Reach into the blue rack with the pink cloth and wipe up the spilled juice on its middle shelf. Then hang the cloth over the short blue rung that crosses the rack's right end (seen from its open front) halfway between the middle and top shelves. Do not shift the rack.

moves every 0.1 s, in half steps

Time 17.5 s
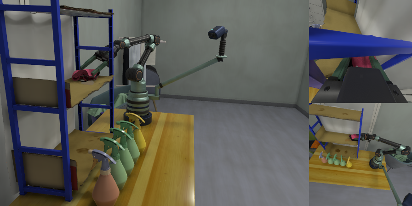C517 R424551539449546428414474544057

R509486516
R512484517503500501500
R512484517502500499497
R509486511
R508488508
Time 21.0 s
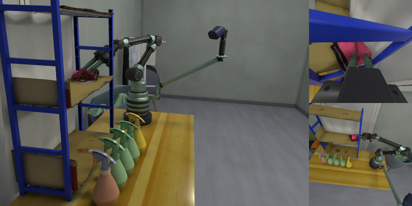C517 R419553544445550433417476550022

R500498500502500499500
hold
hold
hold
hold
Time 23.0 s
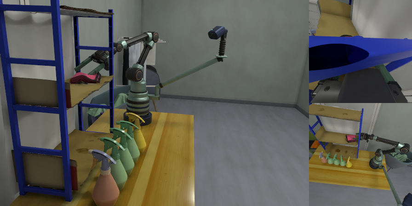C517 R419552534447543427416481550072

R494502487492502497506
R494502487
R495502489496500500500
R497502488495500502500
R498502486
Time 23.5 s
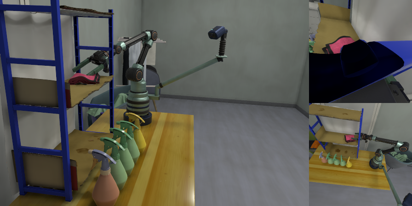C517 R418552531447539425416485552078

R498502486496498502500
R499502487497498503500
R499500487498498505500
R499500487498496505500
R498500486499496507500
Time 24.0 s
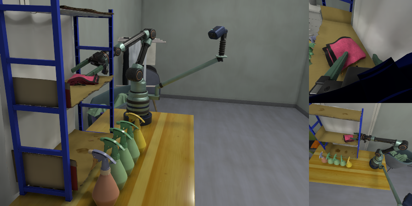C517 R418552528447535423415484551078

R498500486501496508500
R499498487501496508500
R499498487502496510500
R498498486502496510500
R498498486502496510500
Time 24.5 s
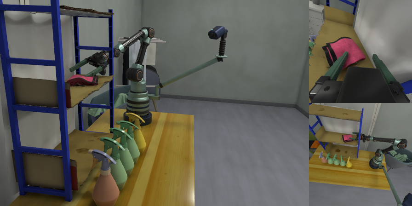C517 R418551523448531421415476547078

R499498487503496512500
R497498488503496512500
R496498486502496510500
R498498486502496510500
R499498487502496510500
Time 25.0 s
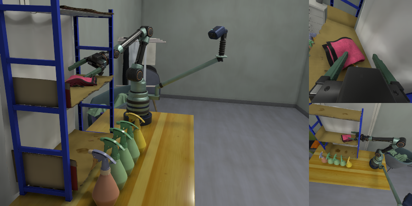C517 R417550520448528419416467542078

R497498488502496510500
R498500490504496509500
R499500492503498507500
hold
R497502499501500502500
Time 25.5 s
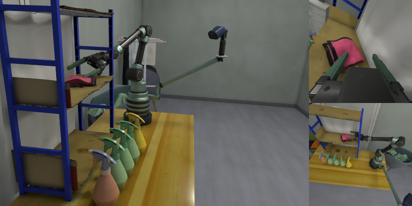C517 R417550518449526418417462540078

hold
hold
R498504505501502497500
R499504512499504492500
R498506521499506487500
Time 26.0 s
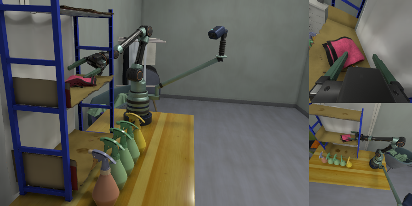C517 R417550519448527419416466542078

R499508527497508484500
R501508528496510482500
R501510528498510481500
R502508530498510481500
R502506530501510482500
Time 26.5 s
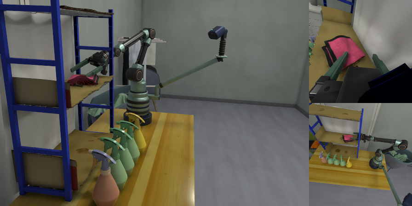C517 R418552527447534422415482550078

R503506527504508485500
R503504527506506489500
R506502528508504494500
R506502528509502496493
R506500528510500498500
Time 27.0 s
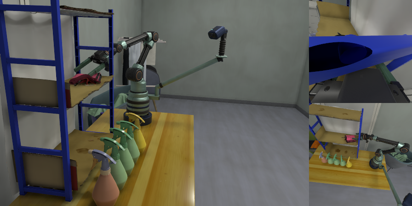C517 R419553535447543427416486553078

R508498527513500501487
R509498529514498502500
R506498528512498503492
R504500529512498503500
R501500528511500504491
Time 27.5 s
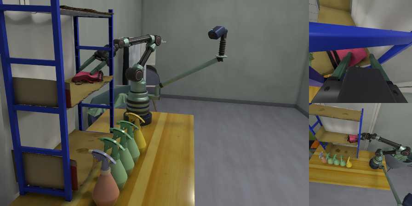C517 R421552543447550432416479550049

R501500526510500502500
R498500525510500502496
R497502519508500503500
R498502514505500502497
hold
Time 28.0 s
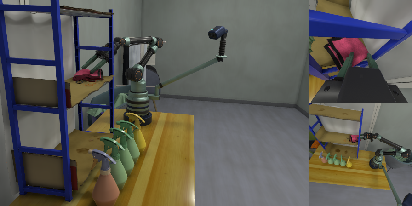C517 R421552548445553435417474549042

hold
hold
R498498501500500500500
R500494500500500500490
R498488496
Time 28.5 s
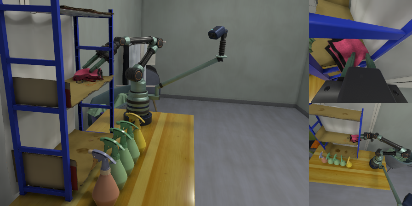C517 R421551548445553435417474549032

R494484492499500503490
R486488489498500505490
R479494487499500507490
R475500487500500509490
R478506490500498509500
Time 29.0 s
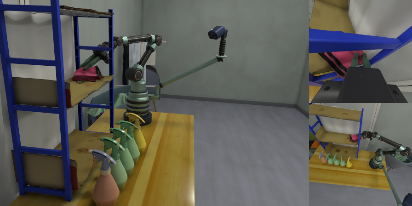C517 R417549545443549434418470548012

R486508493499498507500
R492508497500500504500
hold
R498502501
hold
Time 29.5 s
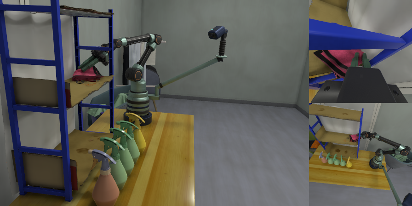C517 R415551544442547434419467548012

hold
hold
R500504500
R500510500
R500512500
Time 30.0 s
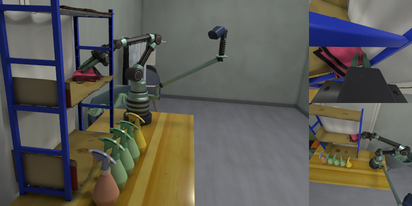C517 R415552544442547434419467548012

R500512500
R500514500502500499500
R500514500504500498500
R500500500500500500500
R500498500500500500500
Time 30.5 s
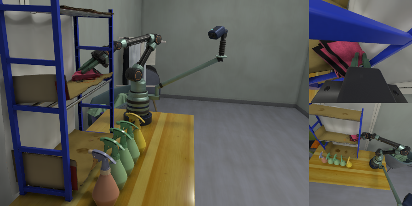C517 R415553544442547434419467548012

R500500500
hold
hold
hold
R504502498503500497504
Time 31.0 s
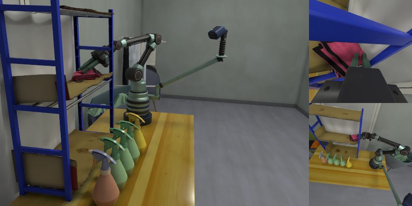C517 R415553544442548434419467548012

R505500498501500497511
R509500496499498498500
R512500492498498496509
R513500490496500495500
R512500488493500494515
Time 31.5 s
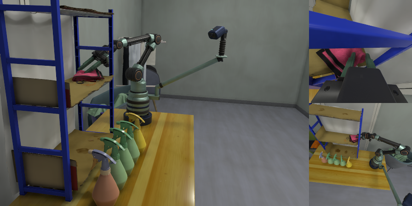C517 R417552542444548432417471548044

R511500486492502492500
R508502483491502491516
R504500480490502493500
R501500478491500495513
R498500477490500498500
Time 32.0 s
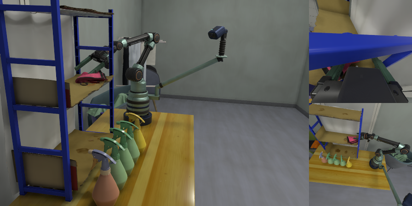C517 R418552537446546429416481551074

R497502477488500499505
R497502477490500498500
R497502477491500500500
R497502477492498501500
R497502477493498503500
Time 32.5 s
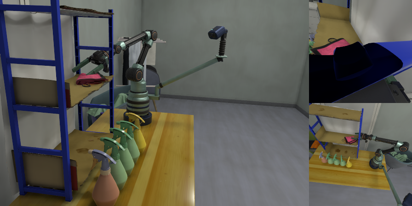C517 R418552531446539425416486552079

R497500477495496504500
R499500478497496508500
R499498478498494510500
R499498478499494512500
R497498479502492514500
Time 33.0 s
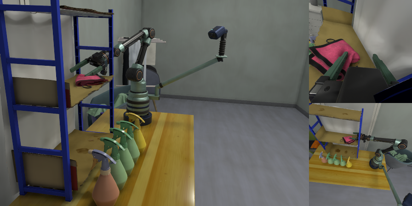C517 R417552525447533422415480549079

R497496479502492514500
R497496479502494514500
R497496479504494514500
R500496480504494514500
R498498481504494514500
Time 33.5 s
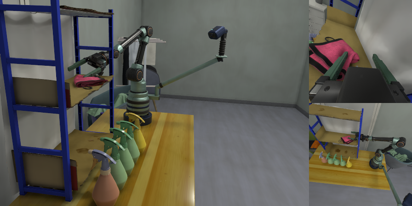C517 R417550519449528419415468543079

R498498486503494512500
R498498490504496509500
R498500495502498505500
R499502498
hold
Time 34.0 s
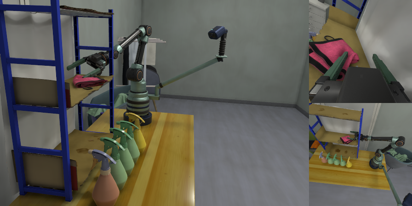C517 R417550517449527418416463540079

hold
R497504503
R498504505501502497500
R498504510502502495500
R499504512501504493500
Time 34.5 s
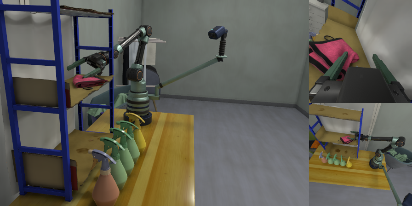C517 R417550519449528419416466541079

R498506514501504493500
R498506514502504495500
R499504513501504493500
R499504513501504493500
R499506513499504494500
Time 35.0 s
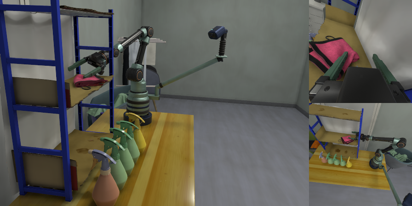C517 R417551522448531421415472545079

R499506512499504494497
R499506513499504494500
R500506515499504492494
R500506515499504492500
R500506515501504493500
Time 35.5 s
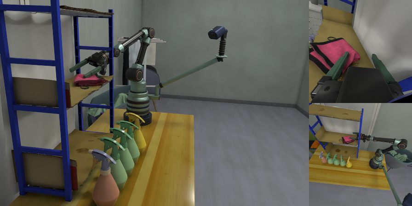C517 R417552525447533422415479549073

R498504516501504493495
R499504518501504493490
R499504518504504494500
R499502518505502498495
R500502520508502499500
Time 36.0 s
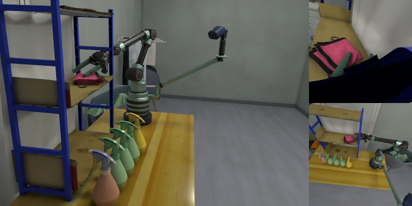C517 R417552530446537425416481551058

R501502522508502499492
R501500522509502500500
R501500522510500502493
R501500522512500501500
R500502524511500500493
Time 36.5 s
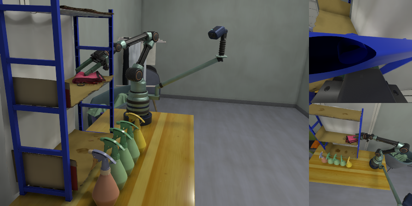C517 R417553536446544429416477550037

R501500526509502500500
R502502525509502500494
R502502525508502499500
R502502523508502499493
R502502523508502499500
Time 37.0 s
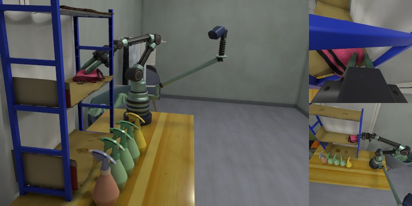C517 R418553542445549432417474549024

R503500523505502498500
R502502519504502498500
R501502513504502498500
R501502506
hold
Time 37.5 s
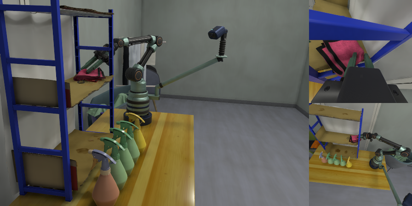C517 R419553546445552435417474550024

R499504503
hold
R501502502
R499498503502500499500
R499492503
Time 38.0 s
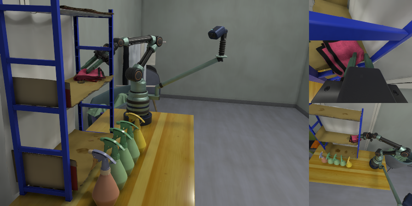C517 R419552546444552435417474550024

R501486502503502497500
R503480503502502495505
R513480499499502492500
R520486496495502489516
R525492491492502486500
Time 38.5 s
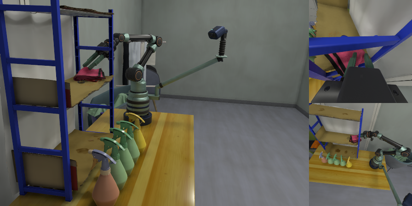C517 R422548546448555435416481551023

R528496490489504485529
R527500486487506482500
R521504484487508482527
R513506485490506487500
R507506490492504492500
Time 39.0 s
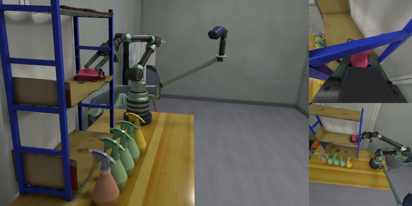C517 R427548543452555432418498557056

hold
hold
R501500497
hold
R500500500
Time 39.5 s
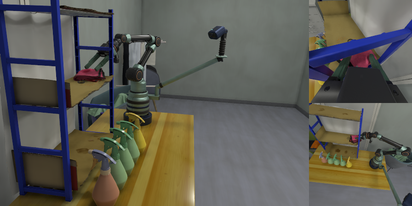C517 R427549542452555431418500557056

R500500500
R498506496
R496512491
R495520489498500501500
R496524491
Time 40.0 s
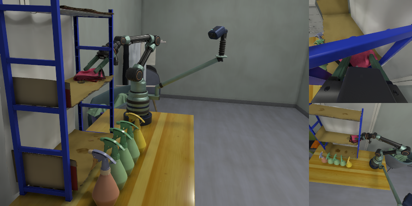C517 R427551541452554431418500557056

R498514495
R499502498500500500500
hold
R500504500
hold
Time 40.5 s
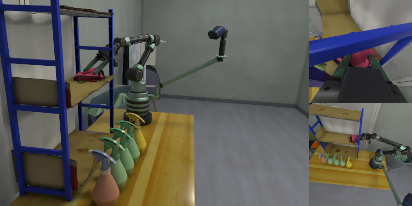C517 R426553540452554431418500557056

R502504499500500500490
R502506499500500500490
R502506499502500499490
R500504500501500497495
R500506500
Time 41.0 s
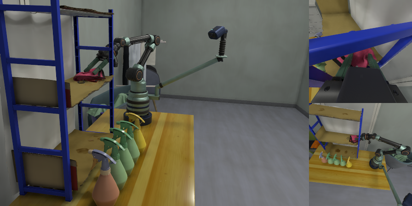C517 R426553540452554431418500557045

hold
hold
R502506499
R502506499502500499490
hold
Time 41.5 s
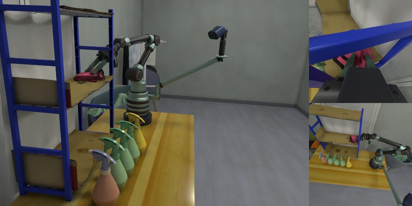C517 R426553540452553431418500557032

R503506501501500497497
hold
R503506501502500499490
hold
R502508499502500499497
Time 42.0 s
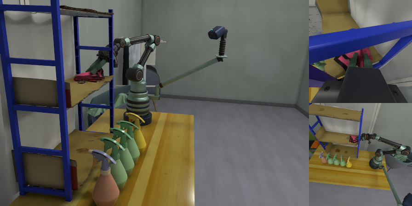C517 R426554540452553430418500557018

hold
R503506501501500497491
hold
R501506502502500499496
hold
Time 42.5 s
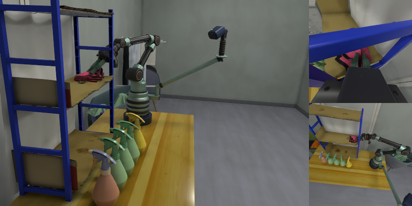C517 R426554540452553430418500557011

R502508499501500497495
hold
R501506502502500499500
hold
hold
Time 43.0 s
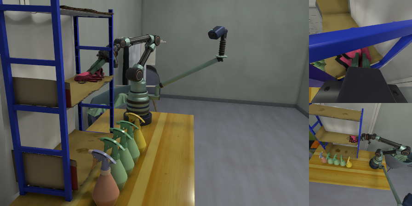C517 R426554540452553430418500557010

hold
R501508502502500499515
hold
R500506500503500497538
hold
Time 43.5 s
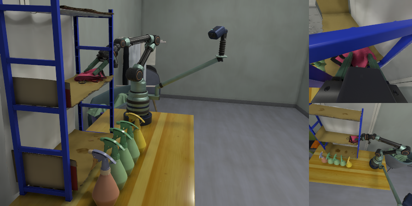C517 R426554540452554430418500557047

R499506503502500499500
hold
R501506502502500499518
R501508502
R499510503
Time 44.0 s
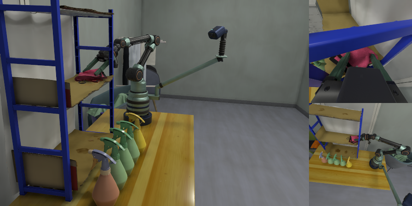C517 R426554540452553430417500556065

R499510503501502497500
R499512503
hold
hold
hold
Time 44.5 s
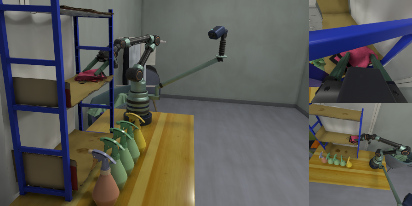C517 R426554540452553430418500557065

R501512502503500497490
hold
hold
R501512502503502497497
R501514502503502497490
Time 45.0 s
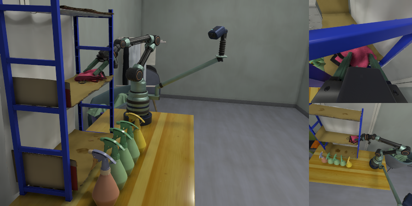C517 R426554540452553430418500557045

hold
R501512502503500497509
hold
hold
hold
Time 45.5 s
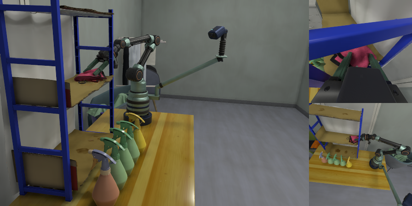C517 R426554540452553430418499557054

R501512502503502497490
hold
hold
hold
R503514503
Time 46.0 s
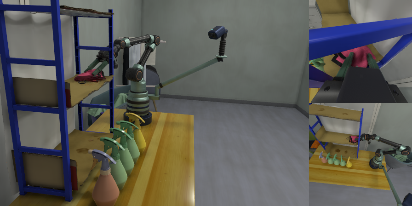C517 R426554540452553430418500557044

R503512503503500497500
R503512501503500497490
hold
R501514502503500497497
hold
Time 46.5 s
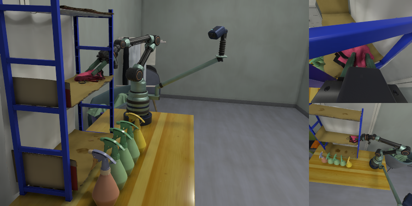C517 R426555540452552430418500557032

hold
hold
R503512501503500497490
hold
R502514504
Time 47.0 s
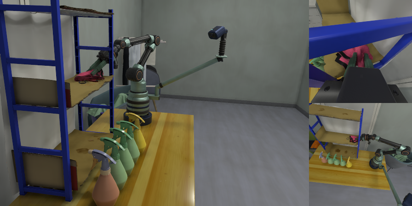C517 R426555540452552430418500557023

hold
R501512502503500497490
hold
R502514504505500496495
hold
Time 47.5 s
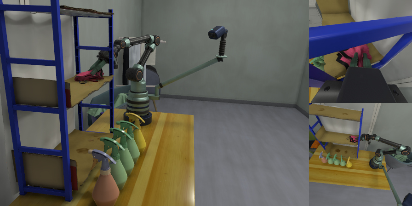C517 R426555540452552430418500557015

R501514502504500498493
hold
R502512504503500497493
R501512502505500496493
R501514502505500498494
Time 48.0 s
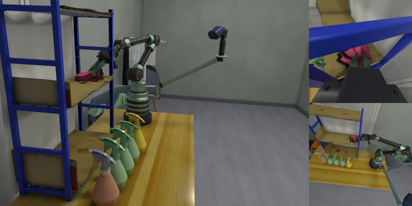C517 R426555540452553430418500557012

R502514504504500498500
hold
hold
hold
hold
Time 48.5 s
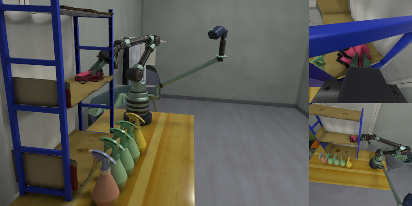C517 R426555540452552430418500557012

R500508504
R500504504
R501498506
R504490509505500498500
R504484509
